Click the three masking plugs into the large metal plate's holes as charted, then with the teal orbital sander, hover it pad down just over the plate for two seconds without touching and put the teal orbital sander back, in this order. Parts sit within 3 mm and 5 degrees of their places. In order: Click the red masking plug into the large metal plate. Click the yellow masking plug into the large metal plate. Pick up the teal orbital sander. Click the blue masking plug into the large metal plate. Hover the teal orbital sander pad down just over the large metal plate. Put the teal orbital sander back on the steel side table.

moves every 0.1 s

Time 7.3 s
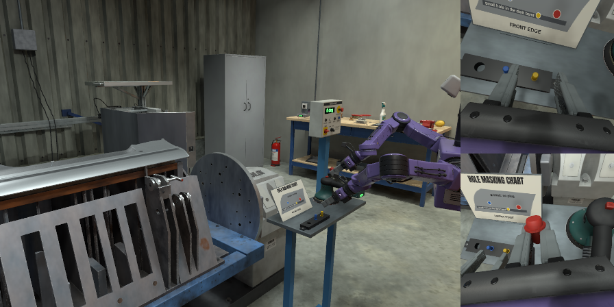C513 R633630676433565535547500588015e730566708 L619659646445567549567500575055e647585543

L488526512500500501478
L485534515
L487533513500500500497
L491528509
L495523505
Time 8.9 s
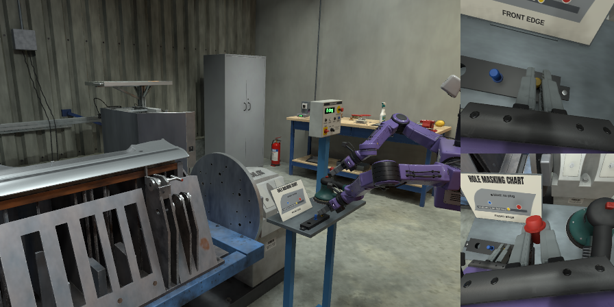C513 R633629676433565535546500589015e730570710 L614674651444567549567500575011e645593552

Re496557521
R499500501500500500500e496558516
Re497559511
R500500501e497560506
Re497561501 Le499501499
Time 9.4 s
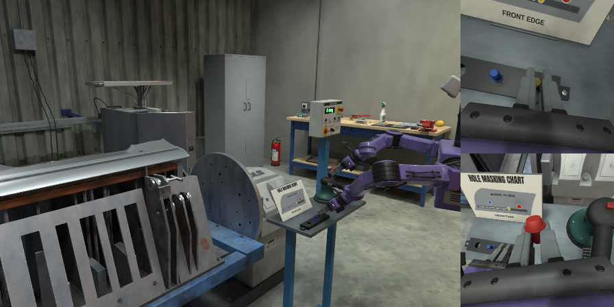C513 R633629676433566535546500589015e728593717 L614674651444567549566500575011e645594552

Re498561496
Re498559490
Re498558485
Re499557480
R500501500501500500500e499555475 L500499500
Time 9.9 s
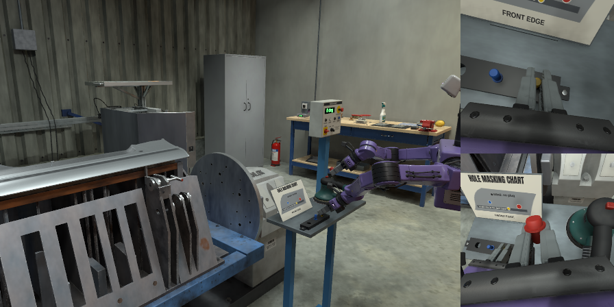C513 R633629676433566535546500589015e727616713 L614674651444567549566500575011e645594551

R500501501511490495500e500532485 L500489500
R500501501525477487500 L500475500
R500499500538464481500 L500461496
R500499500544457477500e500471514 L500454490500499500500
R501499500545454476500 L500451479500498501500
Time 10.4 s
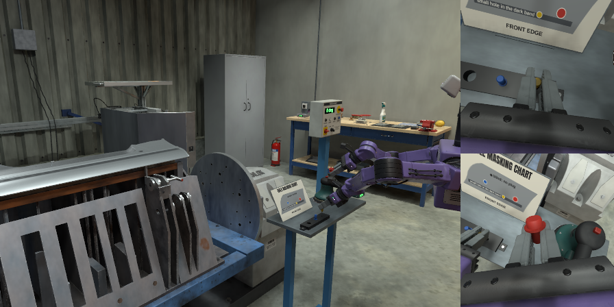C513 R633630676433565536521470593015e727619712 L614666650444567549566500575011e646588548

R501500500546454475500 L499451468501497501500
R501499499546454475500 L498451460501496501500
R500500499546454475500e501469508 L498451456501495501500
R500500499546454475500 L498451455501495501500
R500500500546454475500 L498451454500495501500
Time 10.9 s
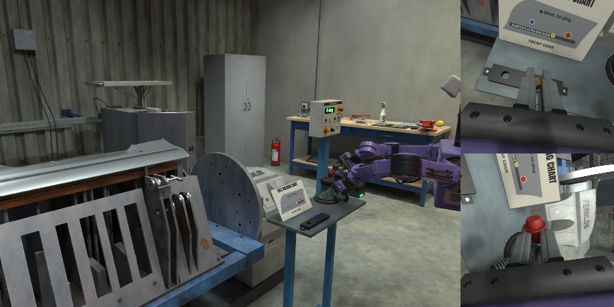C513 R633630676433565535447425538015e728606716 L613644635441565547562500578011e652581530

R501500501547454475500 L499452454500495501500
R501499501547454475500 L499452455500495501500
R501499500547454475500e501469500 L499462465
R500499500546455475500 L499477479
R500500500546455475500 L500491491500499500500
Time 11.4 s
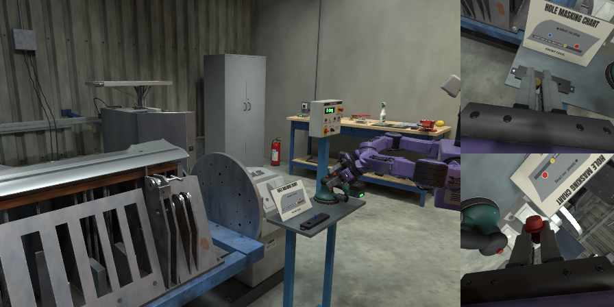C513 R633629676433565535428452450015e728593717 L613627619437564544558500581011e663582513

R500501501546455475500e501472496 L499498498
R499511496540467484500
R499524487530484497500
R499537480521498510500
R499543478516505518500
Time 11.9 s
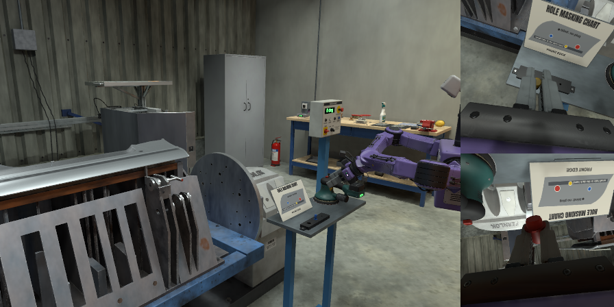C513 R632635673429557542450501414015e725586712 L613626618437564544558500582011e663583512

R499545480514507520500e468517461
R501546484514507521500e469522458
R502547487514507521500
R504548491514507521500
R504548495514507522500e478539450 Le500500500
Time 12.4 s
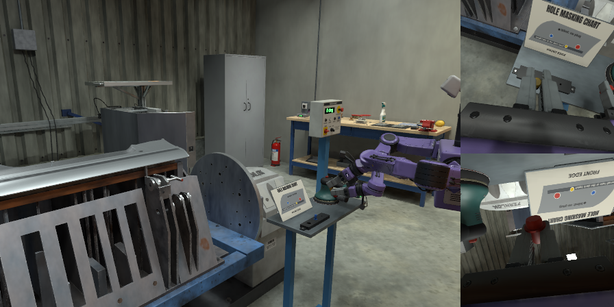C513 R633655667423526558441502419015e713595695 L613627618437564544558500582011e663583512

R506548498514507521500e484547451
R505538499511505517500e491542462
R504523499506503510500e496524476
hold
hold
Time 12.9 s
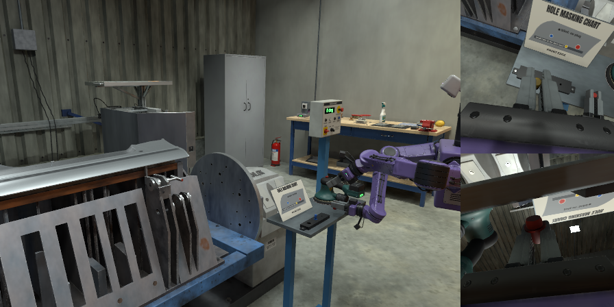C513 R634668667424502564436500424015e708608681 L613627618437564544558500582011e663582512

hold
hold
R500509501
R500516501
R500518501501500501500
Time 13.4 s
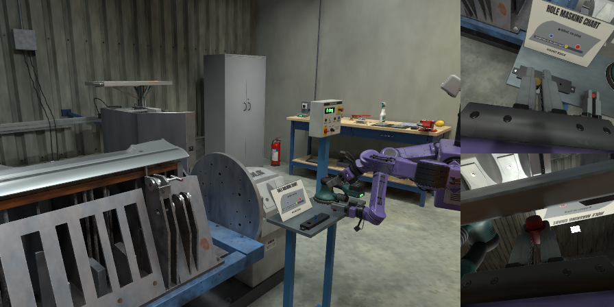C513 R634671667424502565435500424015e709609680 L613627618437564544558500582011e663582512

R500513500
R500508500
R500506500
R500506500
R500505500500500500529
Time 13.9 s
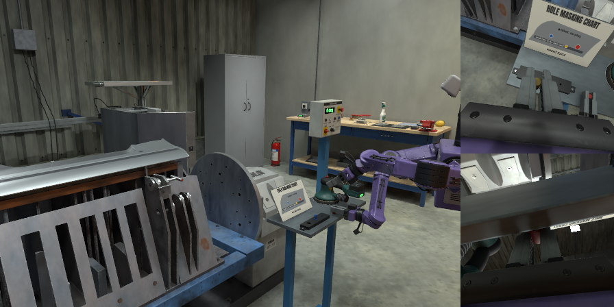C513 R634674667424501565435500424016e709613679 L613627618437564544558500582011e663582512

R500504500
hold
hold
R501498500500500500504
R501486500
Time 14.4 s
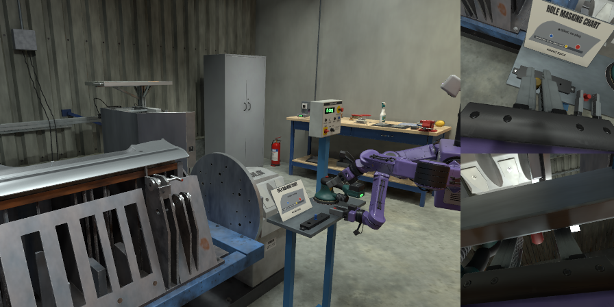C513 R634675667424501565435500424048e709614678 L613627618437564544558500582011e663582512

R501473500499500499500
R501468498497500496500
R503471496494499493500e501473520
R504480495491499489500e505479526
R504487495489498486504
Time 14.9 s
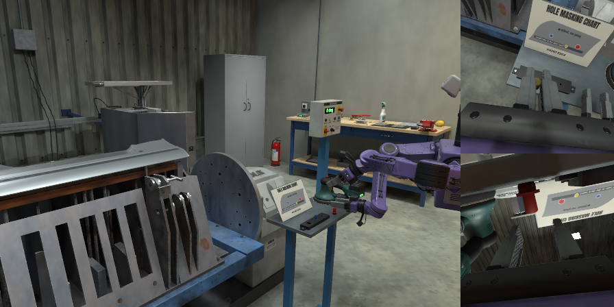C513 R635665665424512564436500423049e709604684 L613627618437564544558500582011e663582512

R504492494487498483500
R505494493486498482500
R506494492486498482500
R506494492486498482500
R506494492486497483500
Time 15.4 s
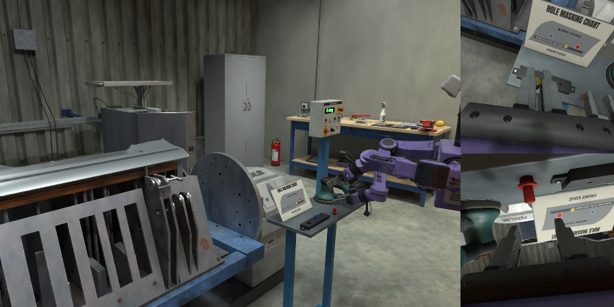C513 R637662663429542556438501421052e713600695 L613627618437564544558500582011e663582512

R507494492486497483503
R507494492486497483500e511503520
R507494491484500485500
R505496493476512498500
R503498496468526513500
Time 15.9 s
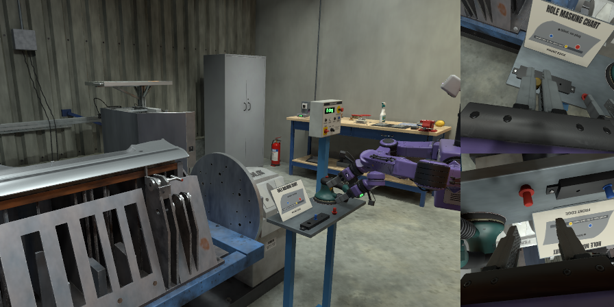C513 R640660659439565545436492424055e717601703 L613627618437564544558500582011e663582512

R501499499461539524500
R501500500459544529500e507535503
R501500501458546530500
R501501501458547531500
R500500501458547531500
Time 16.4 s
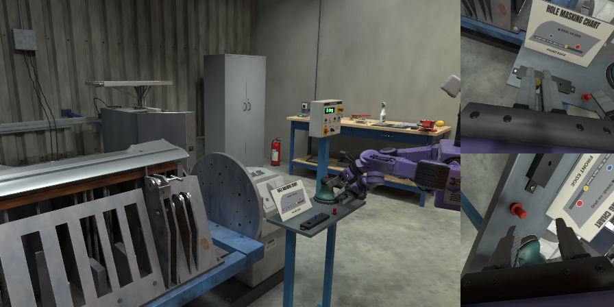C513 R640660659440567544424436493055e720614704 L613627618437564544558500582011e663583512

R500500500458547531500e510537495
R500500500458547531500
R500500500458547531500
R500500501459547531500
R500500501459546531500e512536487
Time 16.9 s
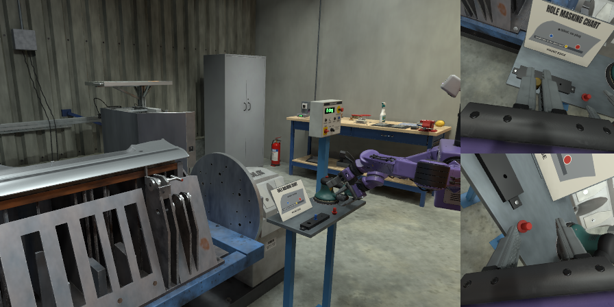C513 R640660659440567544477433571055e724628702 L613627618437564544558500582011e663582512

R500500500459546531500
R500500500458546531500
R500500500458547531500
R501501500460545529500e513531479
R500501500472533521500
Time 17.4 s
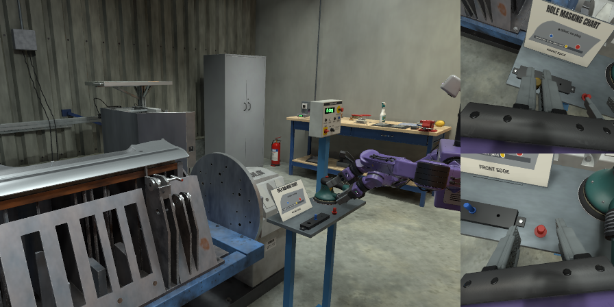C513 R640660659440567543550489586055e729641695 L613627618437564544558500582011e663582512

R500500500485518512500
R500500501495507505500
hold
hold
hold
R494512507500500500489
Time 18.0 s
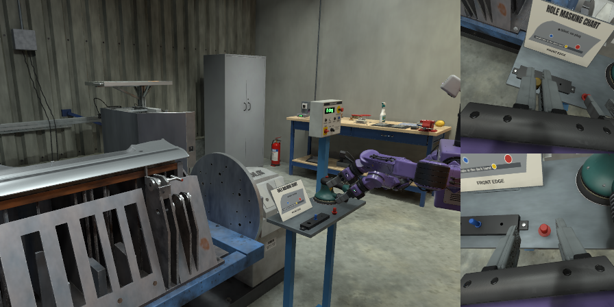C513 R640660659440566544559500581055e730645693 L613627618437564544558500582011e663582512

R489525515500500500482
R487533518
R488534516500499500497
R492529511500499500500e510512495
R495524507
